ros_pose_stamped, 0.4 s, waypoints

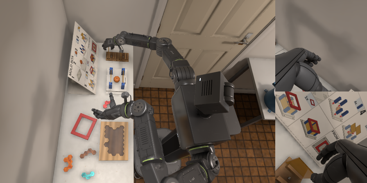R 398 -688 107, -4 -24 -97, 99 -13 -1, 29, tips 13 19 104, 20 60 105, 5 60 105, -8 34 55, -18 32 50. L 478 -92 568, 36 -78 -52, -77 -56 31, 81, tips 13 10 103, 18 -89 104, 3 -90 105, -11 -90 102, -24 -88 86. Base. Camera 487 236 1432, -17 -39 -91, -98 14 13
right_pose: {position: {x: 0.3985, y: -0.6881, z: 0.1070}, orientation: {x: 0.745, y: 0.656, z: -0.095, w: 0.077}}
right_gripper: {position: 0.0290}
right_thumb: {thumb_x: 0.0126, thumb_y: 0.0186, thumb_z: 0.1044}
right_index: {index_x: 0.0203, index_y: 0.0603, index_z: 0.1054}
right_middle: {middle_x: 0.0050, middle_y: 0.0602, middle_z: 0.1054}
right_ring: {ring_x: -0.0083, ring_y: 0.0340, ring_z: 0.0554}
right_little: {little_x: -0.0182, little_y: 0.0324, little_z: 0.0501}
left_pose: {position: {x: 0.4776, y: -0.0918, z: 0.5685}, orientation: {x: 0.808, y: -0.325, z: 0.358, w: 0.336}}
left_gripper: {position: 0.0806}
left_thumb: {thumb_x: 0.0127, thumb_y: 0.0103, thumb_z: 0.1033}
left_index: {index_x: 0.0177, index_y: -0.0890, index_z: 0.1043}
left_middle: {middle_x: 0.0033, middle_y: -0.0895, middle_z: 0.1053}
left_ring: {ring_x: -0.0105, ring_y: -0.0901, ring_z: 0.1021}
left_little: {little_x: -0.0236, little_y: -0.0879, little_z: 0.0857}
base: {forward: 0.0000, left: 0.0000, turn_left: 0.000}

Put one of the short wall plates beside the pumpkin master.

right_pose: {position: {x: 0.3989, y: -0.6901, z: 0.0773}, orientation: {x: 0.743, y: 0.658, z: -0.090, w: 0.084}}
right_gripper: {position: 0.0191}
right_thumb: {thumb_x: 0.0126, thumb_y: 0.0239, thumb_z: 0.1044}
right_index: {index_x: 0.0203, index_y: 0.0537, index_z: 0.1054}
right_middle: {middle_x: 0.0050, middle_y: 0.0537, middle_z: 0.1054}
right_ring: {ring_x: -0.0083, ring_y: 0.0342, ring_z: 0.0555}
right_little: {little_x: -0.0180, little_y: 0.0324, little_z: 0.0501}
left_pose: {position: {x: 0.4776, y: -0.0920, z: 0.5685}, orientation: {x: 0.808, y: -0.325, z: 0.359, w: 0.336}}
base: {forward: 0.0000, left: 0.0001, turn_left: 0.000}
